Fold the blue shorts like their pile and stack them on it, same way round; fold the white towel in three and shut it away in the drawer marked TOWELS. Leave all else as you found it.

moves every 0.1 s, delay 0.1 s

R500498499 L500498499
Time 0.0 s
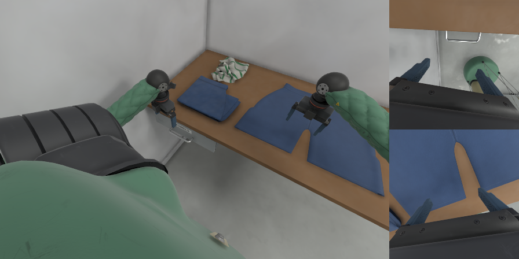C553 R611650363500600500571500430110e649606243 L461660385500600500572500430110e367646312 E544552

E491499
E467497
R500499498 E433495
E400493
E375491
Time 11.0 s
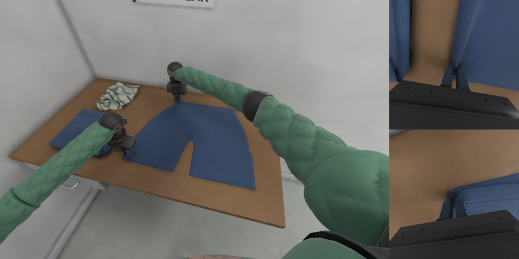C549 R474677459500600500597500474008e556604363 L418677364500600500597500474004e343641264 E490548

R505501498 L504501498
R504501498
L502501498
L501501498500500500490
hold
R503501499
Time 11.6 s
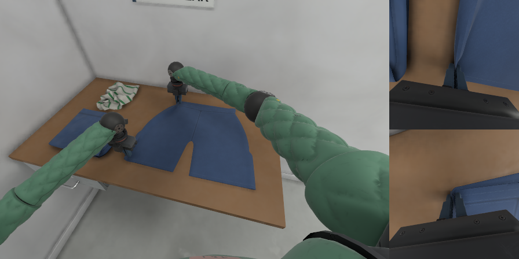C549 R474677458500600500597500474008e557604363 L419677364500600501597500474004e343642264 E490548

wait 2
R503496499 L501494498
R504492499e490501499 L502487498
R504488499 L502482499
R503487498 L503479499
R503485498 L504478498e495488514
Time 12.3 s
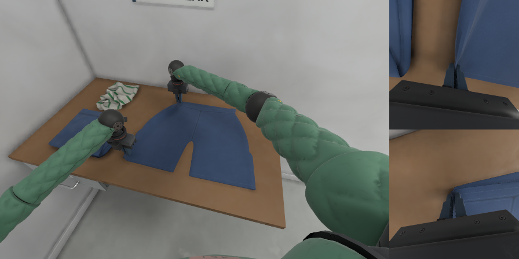C549 R475674458500600500597500474008e559604362 L419671363500600501597500474004e343640265 E490548

R503485498 L505477497e490480517
R504484499 L506476497e489476519
R505484499 L509474497e490474520
R507483498 L510473497e489471522
R508483497 L513472496e493474522
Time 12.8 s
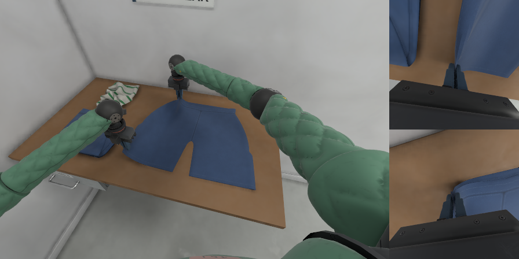C549 R477667457500600500596500474008e562602363 L422660362500600501597500474004e337630272 E490548

R510482497 L516470495e494474524
R510481496 L518469495e494470526
R513481496 L520469494e497470527
R514481496 L524470493e503474528
R516481496 L528470492e504471531
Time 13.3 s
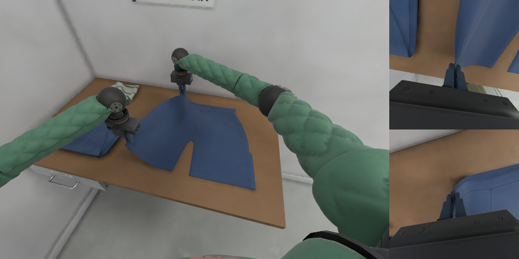C549 R482658456500600500596500474007e569599363 L431645360500600501597500474004e333614283 E490548

R518482495500500500495 L531471492e506469533
R520482494 L534472491e511476533
R521483494 L536474490e514477533
R522484494500500501500 L540476489500500501500e517471538
R524485493500500502500 L542477489500500502500e521467541
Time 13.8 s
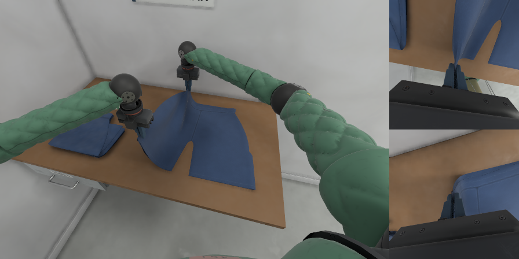C549 R491650453500600500597500474005e579597362 L448632355500600501597500474004e336600298 E490548

R526488493501500504500 L544481488500500503500e526467543
R527489493501500506500 L546483487501500505500e532463546
R528491492501500506500 L548485487501500506500e540462548
R528492492502500507500 L549488487501501506500e544461546
R528495492502500507500 L549493486501501506500e549459544
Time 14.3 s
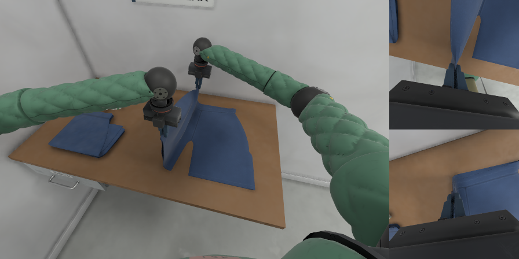C549 R506644449490599503596510474005e599598356 L474623348490599503596510474004e356576327 E490548

R528495492501500507500 L549496486502500506500e552464540
R527499492501500506500 L548499486502500506500e556468536
R526499492502500506500 L548502487502500506500e560472533
R525502492502500506500 L546505487502500506500e558487527
R526503492502500507500 L545508487501500506500e562485524
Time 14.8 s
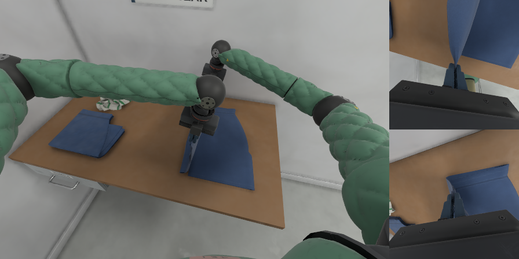C549 R520644445479598506594522474005e615600347 L499624341478597506594523474004e387559345 E490548

R524504493501500507500 L542511487501500506500e560480520
R522506493501500506500 L540513488502500506500e557491515
R520507493502500506500e515508486 L538516488502500505500e555505512
R519509494502500506500 L535518489502500505500e552509508
R517513493501500506500e512514488 L532521490501500505500e552496507
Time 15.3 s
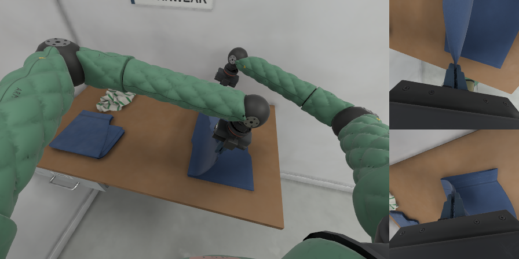C549 R531650442468594508591533475005e626604337 L520633335467594509591534475004e417557353 E490548

R517507496502500506500e511510488 L531518492502500505500e552488505
R515512494502500505500 L527522492502500505500e546504502
R514509496502500505500e503506496 L524520492501500505500e540512500
R511511496501500505500e504508492 L520522493501500504500e534516499
R510511496501500505500e503510491 L518521494501500504500
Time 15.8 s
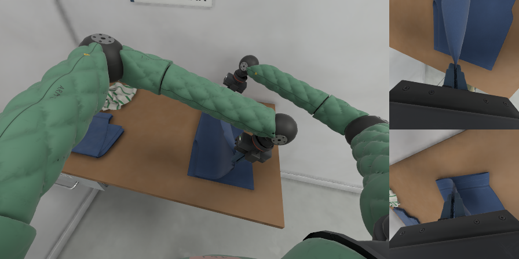C549 R538654440460591511588541477005e632606331 L532643331459591511588542476004e436554354 E490548

R509512496501500504500 L515521494501500504500
R507510497502500504500 L513520495502500504500
R506509498502501504500 L511520495502500503500
R505509497501501503500 L510518496501500503500
R504509498500500502500 L508516497
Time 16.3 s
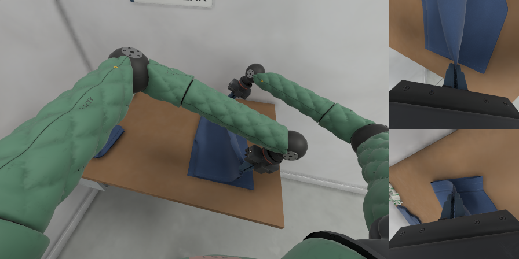C549 R543662439453587513584549477005e637610324 L541656329453587513584549478004e453563352 E490548

R503508498 L506516497500501501500
R502507498501500501500 L504514498
R501505498 L503511497
R501502499 L502507497
R500499499
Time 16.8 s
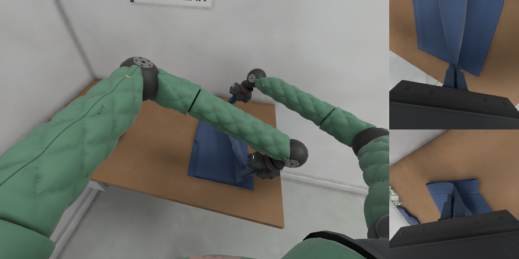C549 R544666438452586514583550477005e637611323 L543663328452587513583550477004e456567350 E490548

hold
L499498499
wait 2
R498498499
R497498499 L498498498
hold
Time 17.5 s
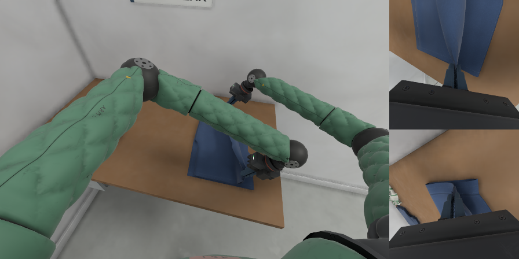C549 R544666438452586514583550477005e637612323 L543663329452587513583550477004e457568350 E490548

hold
hold
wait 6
R503500498 L503503498
R507503497 L506508497
R510505496 L509513495e515509496
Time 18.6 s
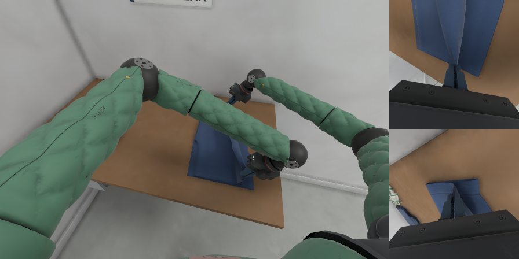C549 R545667438452587514584550477005e638612322 L544664328452587513583550477004e458569350 E490548

R511507496 L510515495
R510508497 L509516496
R508507497 L506514496
R506505497 L504511497
R504504498500500500510 L503508497500500500510
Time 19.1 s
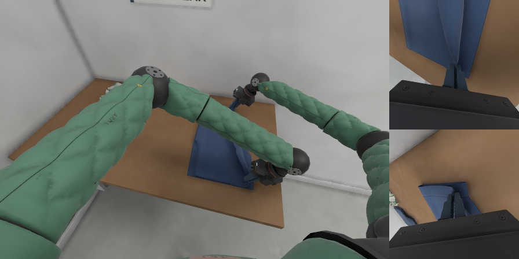C549 R550671437451586513583550477005e639612320 L548672327452586513583550477004e463573348 E490548

R502502499 L501505497
L500501498
hold
R499498499500500500497
hold
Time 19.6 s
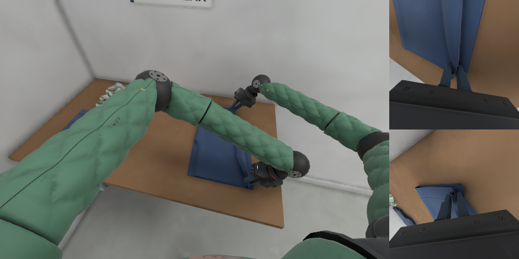C549 R551673437451586513583550477015e640613319 L549675326452586513583550477014e464575348 E490548

hold
hold
hold
Le499512498
R500497498500500499503 Le494521497
Le493526496
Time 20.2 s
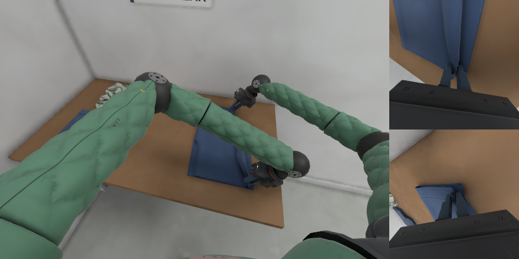C549 R551673436452587513584550477012e640613319 L549675326452586513583550477014e463579347 E490548

R499498499500500500508 L499499499501500500507e492525496
R500498499 L500498499e496520496
R503496498 L503497498500500500500e502510497
R507496497 L508497497
R511497496 L513497495
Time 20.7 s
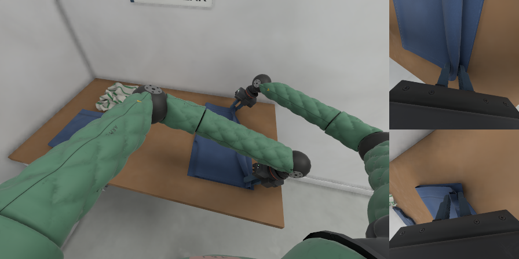C549 R553672436452587513584550477020e641612318 L551674326452586513583550477021e462586346 E490548

R514496495 L517497494
R516496495 L520498493500500500497
R516497495 L520498494
R516497495500500500507 L517497494501500500508e516508493
R514493493 L513493497e511509494
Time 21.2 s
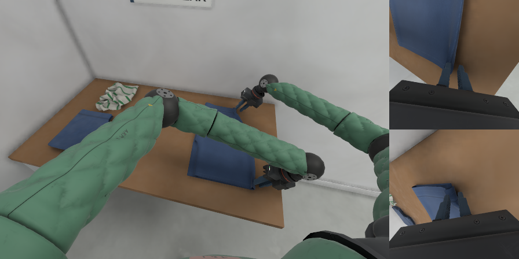C549 R561671434451586513583550477020e646610315 L560674323451586513583551477018e470588343 E490548

R511488491500500500514 L509487499500500499516
R510481489 L506479502
R508477486500500500506 L505474505500500500507
R506477487 L505474505
R504482489 L503479504
